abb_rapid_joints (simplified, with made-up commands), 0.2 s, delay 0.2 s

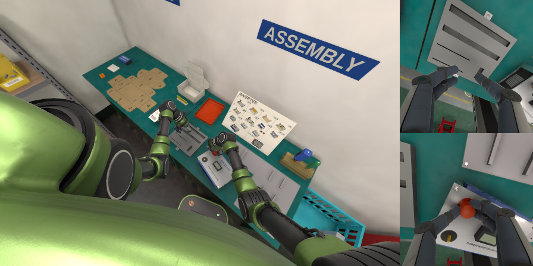R joints -31 14 65 32 -63 112, 477 63 85, -1 -11 -99, -3 -99 11, 16, tips 0 -17 144, 12 14 146, -12 18 146. L joints 20 12 78 39 -101 77, 517 307 149, 0 -1 -100, 5 -100 1, 30, tips 0 24 146, 12 -23 146, -12 -23 146. Torso joints 810. Base. Camera 96 26 1015, 45 17 -87, 36 -93 0
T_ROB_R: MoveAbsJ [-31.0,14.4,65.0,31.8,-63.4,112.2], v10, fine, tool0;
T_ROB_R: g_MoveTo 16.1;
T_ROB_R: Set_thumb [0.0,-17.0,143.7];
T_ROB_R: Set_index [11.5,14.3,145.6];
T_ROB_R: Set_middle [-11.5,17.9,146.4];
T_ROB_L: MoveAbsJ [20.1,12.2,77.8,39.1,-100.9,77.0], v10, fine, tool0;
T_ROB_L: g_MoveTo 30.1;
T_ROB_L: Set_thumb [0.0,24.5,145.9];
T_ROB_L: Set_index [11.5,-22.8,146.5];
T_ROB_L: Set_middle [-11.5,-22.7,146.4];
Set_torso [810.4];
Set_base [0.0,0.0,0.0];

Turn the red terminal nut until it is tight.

T_ROB_R: MoveAbsJ [-30.9,14.5,64.9,31.8,-63.8,111.7], v10, fine, tool0;
T_ROB_R: g_MoveTo 1.1;
T_ROB_R: Set_thumb [0.0,1.4,134.8];
T_ROB_R: Set_index [11.5,0.6,139.4];
T_ROB_R: Set_middle [-11.5,-2.1,137.4];
T_ROB_L: g_MoveTo 30.4;
T_ROB_L: Set_thumb [0.0,24.8,145.4];
T_ROB_L: Set_index [11.5,-23.2,146.6];
T_ROB_L: Set_middle [-11.5,-23.1,146.5];
Set_base [0.0,0.1,0.0];
